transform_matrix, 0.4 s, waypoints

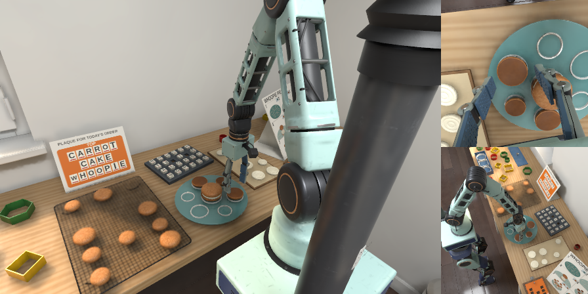R 387 -129 80, 0 0 -100, -15 99 0, 70. Base. Camera -157 360 647, 69 -53 -50, -59 -80 3
matrix: -0.988 -0.152 0.001 0.387 -0.152 0.988 -0.003 -0.129 0.000 -0.003 -1.000 0.080; gripper: 0.070
base: 0.000 0.000 0.000

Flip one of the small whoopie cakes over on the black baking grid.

matrix: -0.944 0.183 -0.273 0.396 0.172 0.983 0.064 -0.026 0.280 0.013 -0.960 0.112
